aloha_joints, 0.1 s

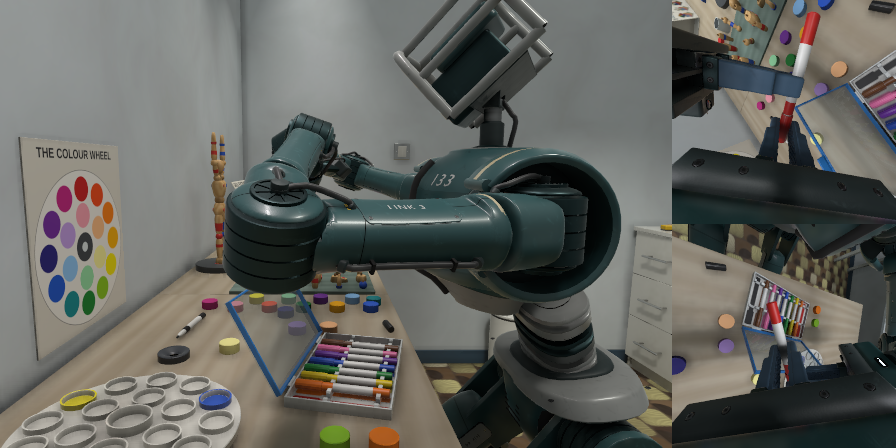R joints 105 55 -85 118 136 -75 -138, 326 -95 217, -26 58 -77, -28 72 64, 11. L joints 90 24 -67 120 -98 75 -60, 374 -65 213, 25 -59 -77, -30 71 -64, 14. Torso joints 269. Base. Camera 289 728 331, -1 -99 -13, -100 1 1
[1.565, 0.422, -1.178, 2.094, -1.717, 1.304, -1.049, 0.12, 1.826, 0.966, -1.480, 2.061, 2.367, -1.306, -2.415, 0.10, 0.269, 0.000, 0.000, 0.000]

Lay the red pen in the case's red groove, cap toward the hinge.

[1.572, 0.410, -1.180, 2.108, -1.720, 1.306, -1.025, 0.00, 1.821, 0.950, -1.479, 2.037, 2.360, -1.306, -2.420, 0.00, 0.269, 0.000, 0.000, 0.000]
